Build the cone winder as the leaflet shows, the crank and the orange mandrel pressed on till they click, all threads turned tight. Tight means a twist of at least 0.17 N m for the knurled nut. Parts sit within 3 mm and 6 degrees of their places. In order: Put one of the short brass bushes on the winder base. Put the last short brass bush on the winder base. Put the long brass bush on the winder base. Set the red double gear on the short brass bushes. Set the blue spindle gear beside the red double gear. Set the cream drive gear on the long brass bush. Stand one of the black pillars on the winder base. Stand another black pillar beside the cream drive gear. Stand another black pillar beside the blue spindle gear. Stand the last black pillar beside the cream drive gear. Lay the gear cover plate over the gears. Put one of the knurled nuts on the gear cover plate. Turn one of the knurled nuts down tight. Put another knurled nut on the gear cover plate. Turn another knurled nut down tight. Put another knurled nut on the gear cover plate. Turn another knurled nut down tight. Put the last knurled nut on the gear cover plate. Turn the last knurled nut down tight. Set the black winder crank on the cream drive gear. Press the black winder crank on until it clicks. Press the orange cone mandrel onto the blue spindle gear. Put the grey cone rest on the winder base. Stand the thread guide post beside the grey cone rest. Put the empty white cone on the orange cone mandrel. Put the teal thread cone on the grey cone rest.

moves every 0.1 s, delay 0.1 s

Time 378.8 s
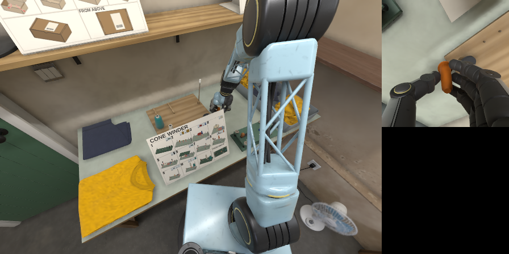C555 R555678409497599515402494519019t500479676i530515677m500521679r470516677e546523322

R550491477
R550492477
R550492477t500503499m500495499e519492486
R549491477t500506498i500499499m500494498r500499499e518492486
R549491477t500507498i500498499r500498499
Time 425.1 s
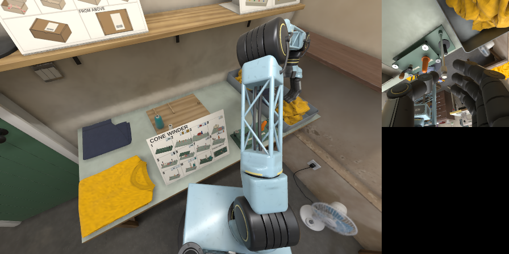C555 R639643401506590457598487484026t500474676i530523678m500523678r470523678e556550351

hold
hold
Rt500502500i500498500m500498500r500498500
Rt500505500i500495500m500495500r500495500
Rr500495500
Rt500505500i500495500m500495500r500494500
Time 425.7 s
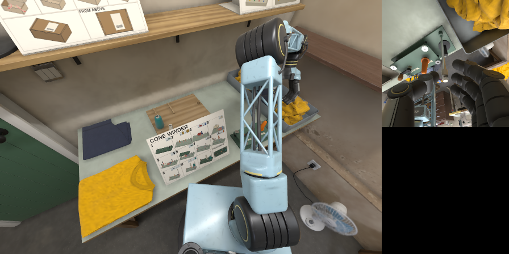C555 R638644401506590457598486485023t500476676i530521678m500522678r470522678e555551351

Rt500505500i500495500m500495500r500494500
Rt500505500i500495500m500495500r500494500
Rt500502500i500499500m500499500r500499500
Rt500503499i500499499m500499499r500499499
hold
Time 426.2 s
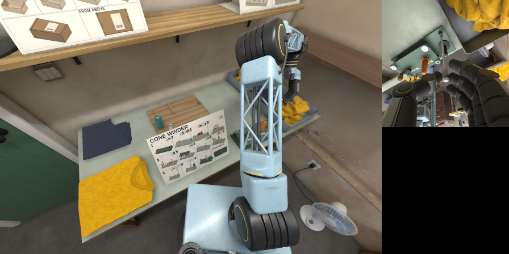C555 R638644401506590457598486485011t500482676i530515678m500516678r470514678e555551351

R501500501i500498499m500497499r500498499
R502500502t500503499i500499500
R502500503
R502500503
hold
hold
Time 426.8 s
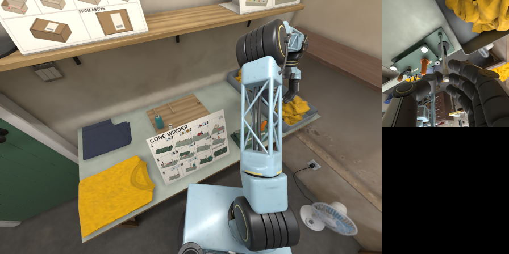C555 R639644402506590457598486485010t500483676i530514677m500516678r470513677e556551352

hold
Rt500501500m500498500
Rt500499500m500499500
Ri500501500m500501500r500501500
Rt500499500
Rt500499500i500502500m500502500r500502500
Rt500498500i500502500m500502500r500502500
Rt500495500i500506500m500505500r500506500
Rt500493500i500508501m500506500r500508501
Rm500504500r500508501
hold
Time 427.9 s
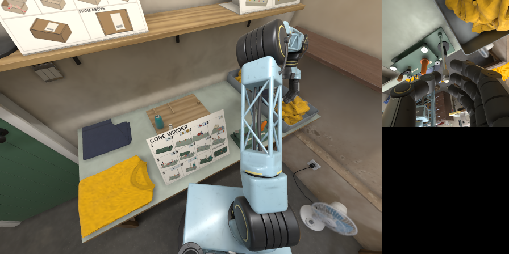C555 R639644402506590457598486485020t500478676i530519678m500521678r470518677e556552352

Ri500502500
hold
R500496500
R500491500
R500487500
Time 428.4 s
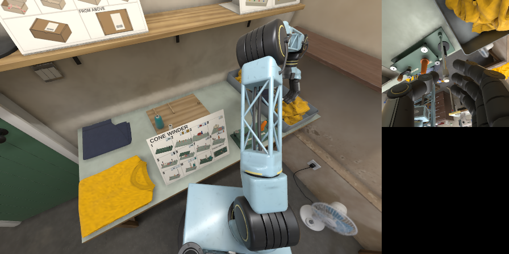C555 R639644402506590457598486485025t500475676i530523678m500523678r470523678e556551352

R500485500
R500488500
hold
hold
hold
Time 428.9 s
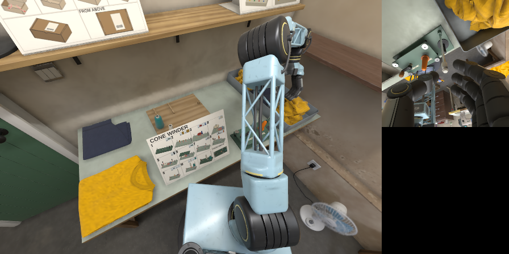C555 R639638402506590458598486485025t500475676i530523678m500523678r470523678e556549351

R493497500500499500500t500497500i500503500m500503500r500503500
R483494501501496500500t500494500i500505500m500506500r500506500
R470496502502492500500i500505500e476488488
R461500502502489501500e470485484
R451504503503485501500e465481479
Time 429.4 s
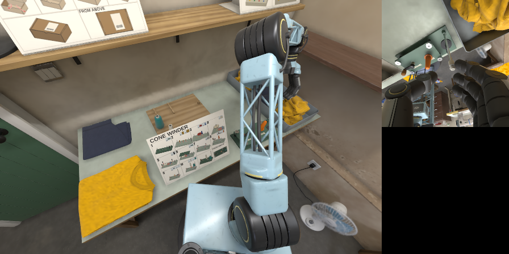C555 R633637402508591459599487490034t500471676i530527678m500528678r470528678e551546348

R445505502504483501500
R442507501504482501500
R441507500504481501500
R441508498504481502500
R440507494504482502500
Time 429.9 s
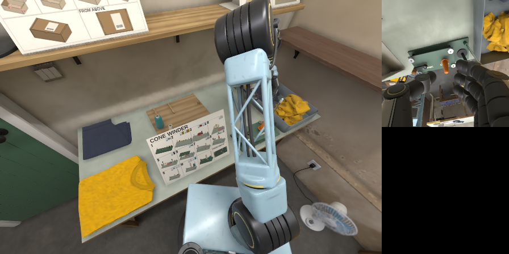C555 R606640404518593469597488519037t500469676i530529678m500529678r470529678e534535334

R443508492504482502500
R442508490504482503500
R443508487503482503500e485482466
R444508486503482504500e488483467
R444508485503482504500
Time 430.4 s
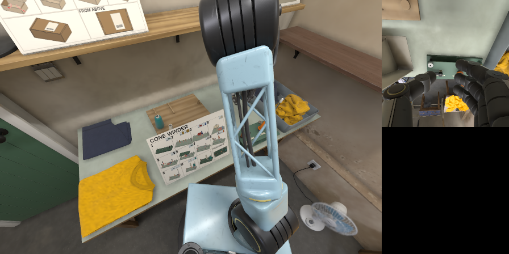C555 R575645400522596482586489549037t500469676i530529678m500529678r470529678e524525316

R444508485503482504500
R444508485502482504500
R444508485502482504500
R444508485502482504500
R445508485502482505500
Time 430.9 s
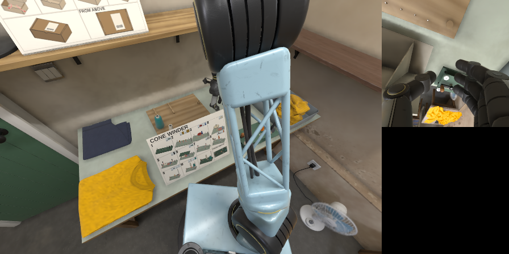C555 R546649393520598494566491575037t500469676i530529678m500529678r470529678e521518301

R444508486501481505500
R445508486501481505500
R444508485501482505500
R445508485501482505500e493499490
R445509486500482505500
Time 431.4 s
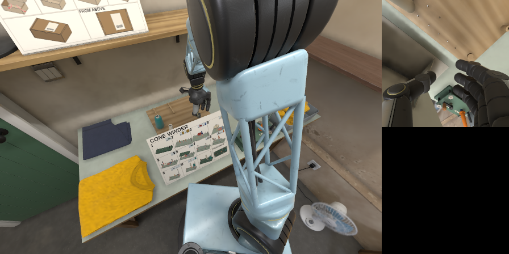C555 R517654386514599502538492592037t500469676i530529678m500529678r470529678e520515293

R445509485500482505500
R445510486500482506500
R447511486500482506500
R453512488499484505500
R462514491499487504500
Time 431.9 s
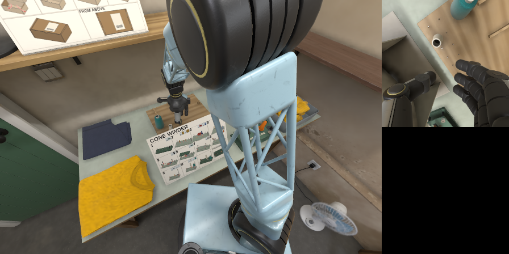C555 R488659379504600506507494600037t500469676i530529678m500529678r470529678e515516291

R474514494500492503500
R484514496500496502500
R492511498
R497507500
hold
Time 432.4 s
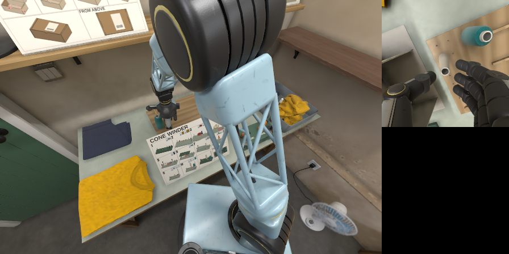C555 R474666375500600505493495600037t500469676i530529678m500529678r470529678e510519294

hold
hold
hold
R500505500
R500511500
R501518500
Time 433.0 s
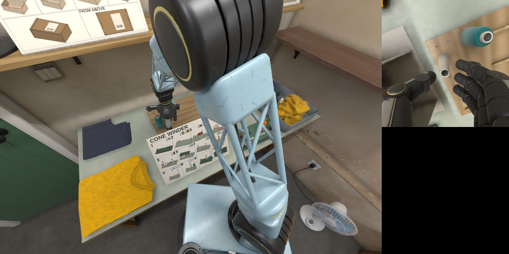C555 R474667376499600505494495600037t500469676i530529678m500529678r470529678e510519295

R501522500
R500520500500500501500
R500515500
R501509500
R501505500
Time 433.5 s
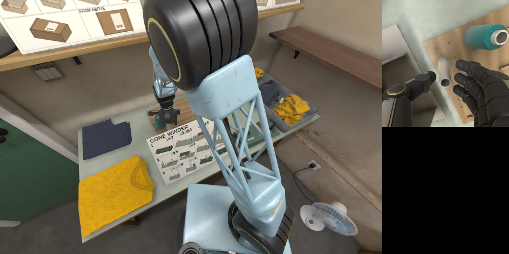C555 R474676376499600505494495600037t500469676i530529678m500529678r470529678e507523300

hold
hold
Rt500502500i500498500m500498500r500498500
Rt500505500i500495500m500494500r500495500
Ri500495500r500495500
Rt500505500i500495500m500494500r500495500
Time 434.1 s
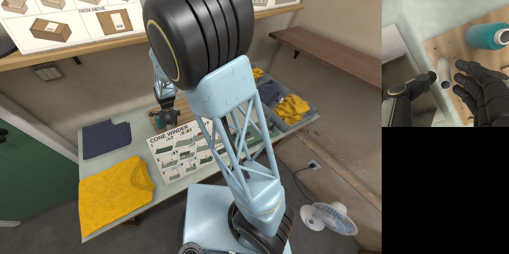C555 R474678376499600505494495600034t500470676i530527678m500527678r470527678e506523300

Rt500503499i500498499m500498499r500498499
Rt500511496i500494498m500494498r500494498
Rt500502500i500498500m500499500r500498500
R500499500t500504499i500498500m500496499r500498500
R501498501t500509497i500497499m500492497r500496499
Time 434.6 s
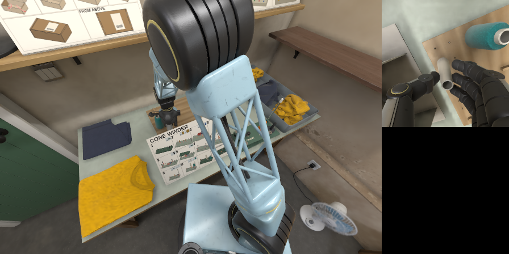C555 R474678376499600505494495600023t500477675i530520677m500523678r470521677e506523300

R501496501t500513495i500494498m500490497r500494498e498500496
R501495501t500510497i500496499m500491498r500496499e498499495
R500493500t500508498e501498496
R501492501t500505499m500491498
R507488503t500502500i500501501m500491498r500501501
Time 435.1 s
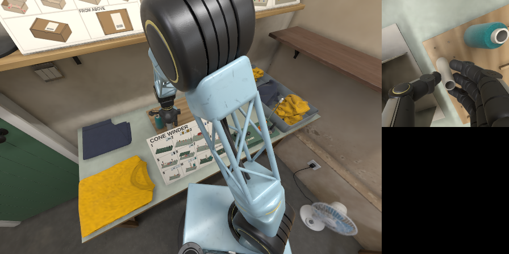C555 R475676376499600505494495600021t500480674i530516676m500524679r470516676e506523299

R515485507t500501500i500502501m500493498r500502501
R528484513t500499500i500503501r500503501
R538485518m500494498
R546486522i500502501m500495499
R550487524t500501500i500502501r500502501
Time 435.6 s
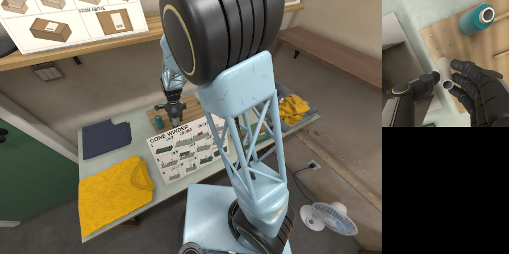C555 R485668381499600505494494600022t500477675i530519677m500522679r470519677e514519298

R551488525t500501500
R551488525m500497499
R551489524t500501500
R551489525
R551488525
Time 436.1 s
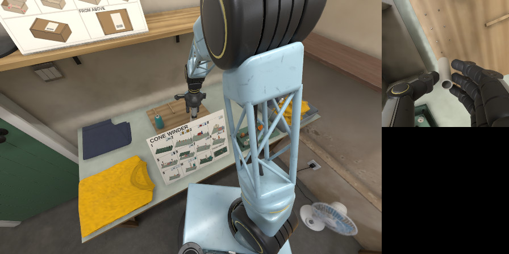C555 R511662393499600505494495600023t500476676i530520678m500522679r470520678e525517303

R552488523500500499500i500501500e514501510
R553488520r500501500
R554488515
R556487509
R557487502
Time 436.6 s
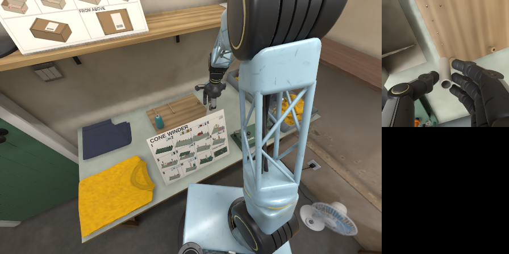C555 R539656404499600505494495600023t500475676i530521678m500522679r470521678e535517308

R555488495
R555488489
R554487483
R553487479
R552488478
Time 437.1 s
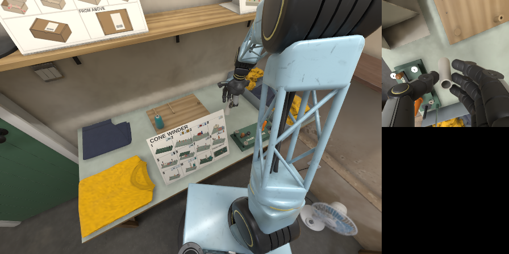C555 R567650400499600505493495600023t500475676i530521678m500522679r470521678e547514305

R552488478e515494486
R553489478e513495488
R552488478
R553488478
R551489478
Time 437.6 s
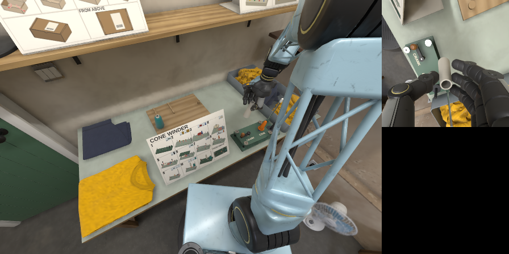C555 R595643389499600506493494600023t500475676i530521678m500522679r470521678e555510297

R545492481
R537495485
R527498489
R519501492
R510503496
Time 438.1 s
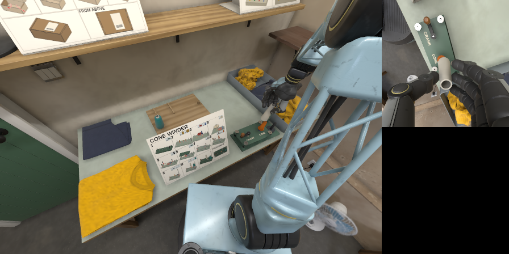C555 R616640379499600505493495600023t500475676i530521678m500522679r470521678e562509294

R504504499
hold
R500501500
hold
hold
R500503500
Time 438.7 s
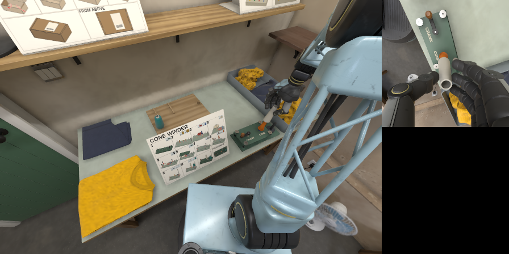C555 R619641378500600505494495600023t500475676i530521678m500522679r470521678e563510295

R500505500
R500506500
R500505500
R500505500
R500505500
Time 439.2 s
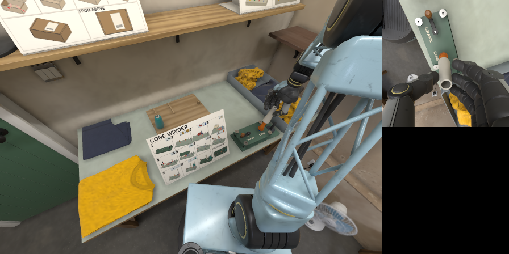C555 R619643378500600505494495600023t500475676i530521678m500522679r470521678e563510297

R500506500
R500508499
R500512500
R500515500
R500519500
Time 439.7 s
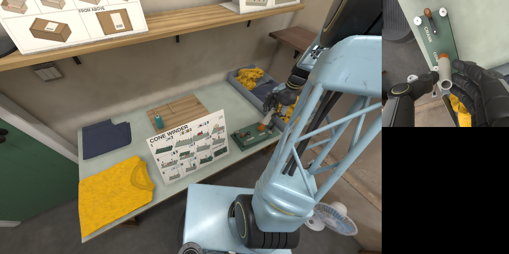C555 R619647378500600505494495600023t500475676i530521678m500522679r470521678e563511299

R500521500
R501522500
R500520500
R500515499
R500511499
